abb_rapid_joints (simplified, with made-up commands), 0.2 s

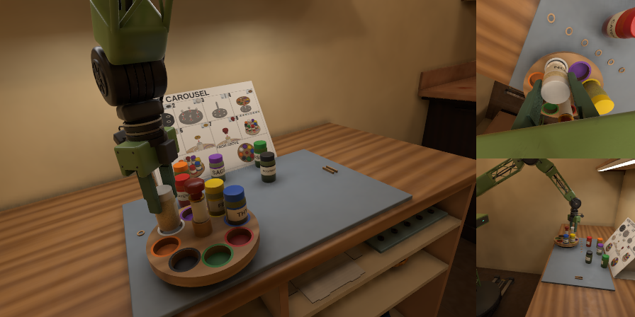R joints -14 56 83 0 40 -31, 964 228 115, 0 0 -100, 71 -70 0, 43. Torso joints 816. Base. Camera 512 258 372, 84 -37 -39, -44 -89 -11
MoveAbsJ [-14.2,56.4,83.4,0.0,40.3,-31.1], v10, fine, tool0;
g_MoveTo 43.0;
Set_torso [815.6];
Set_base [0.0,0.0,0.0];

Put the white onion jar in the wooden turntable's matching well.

MoveAbsJ [-14.0,56.6,83.2,0.7,40.4,-31.9], v20, fine, tool0;
g_MoveTo 37.2;
Set_base [0.0,0.2,0.0];
